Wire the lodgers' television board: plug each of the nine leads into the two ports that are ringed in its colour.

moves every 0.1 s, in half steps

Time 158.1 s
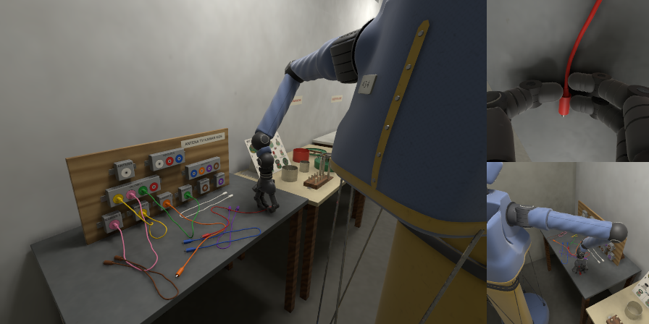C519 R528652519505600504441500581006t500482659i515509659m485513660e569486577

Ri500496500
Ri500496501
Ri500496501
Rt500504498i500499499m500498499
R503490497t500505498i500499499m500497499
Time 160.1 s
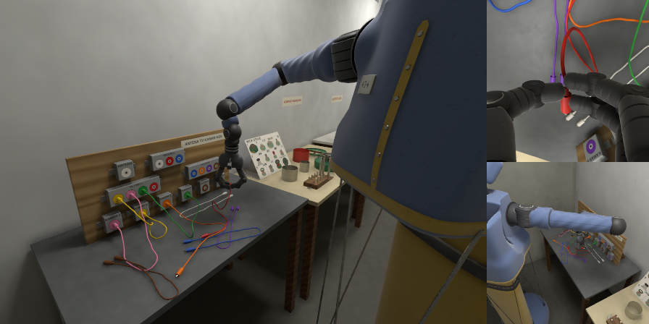C519 R481614503492599509400492505000t500485659i515504660m485512660e549488573

R415480464501452506500t500511494
R407478461502450508500i500492495m500490495
R407480461501452506500t500512493
R413482463499454507500i500491495m500489495
R411482464499456507500t500513492m500489494
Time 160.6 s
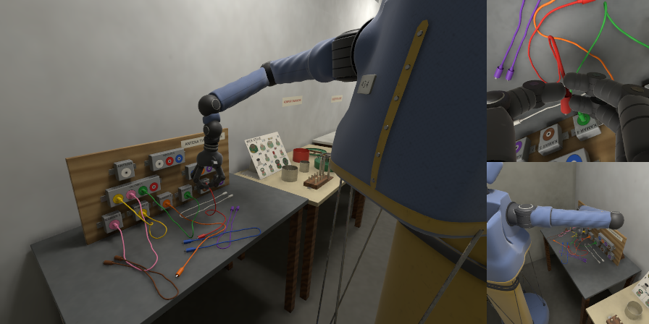C519 R456609494484599504409487462000t500486659i515504660m485512660e534489568

R409482465499458507500i500491494m500488494
R404482465498458505500t500514492i500490494e447498476
R403484466498460505500t500514491m500487494e447496476
R400488469498464505500i500490493e445502472
R398498479498470505500t500515490i500489493m500486493e444506469
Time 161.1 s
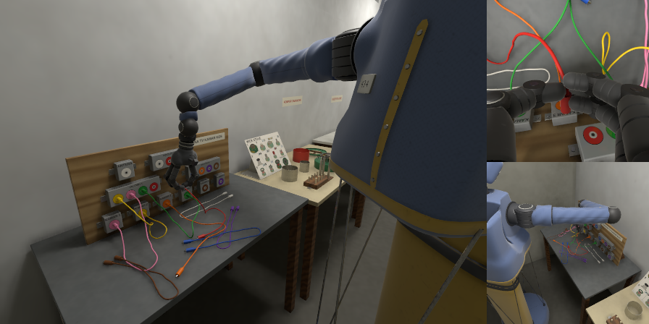C519 R429606485481598496430483431000t500486660i515503660m485512660e518489561

R404508494498478505500t500516490
R419518511500488504500i500488492
R440522523t500517489m500485492
R461518525
R482512519
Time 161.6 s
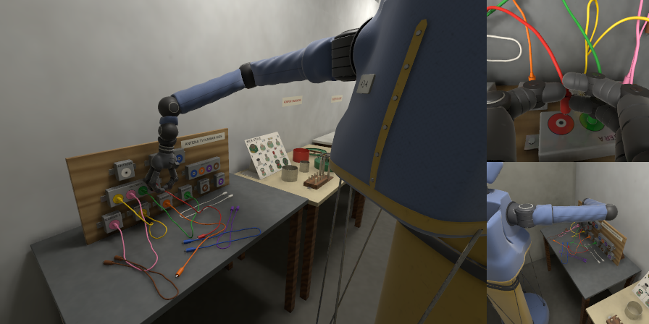C519 R409611488480598493438482424000t500486660i515503660m485512660e508491555

R495504509t500518488i500487492m500484492
Rt500517489i500488492m500485492
Rt500514491i500491494m500488494
Rt500513492m500489495
hold
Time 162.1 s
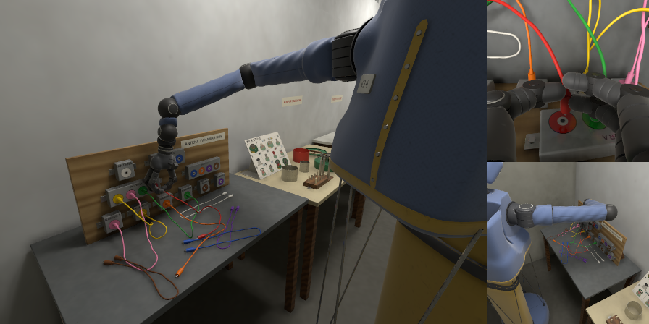C519 R408612489479597493438481424000t500486660i515503660m485512660e508491555

hold
R505496497
hold
R504496498
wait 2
R498496501499504498500
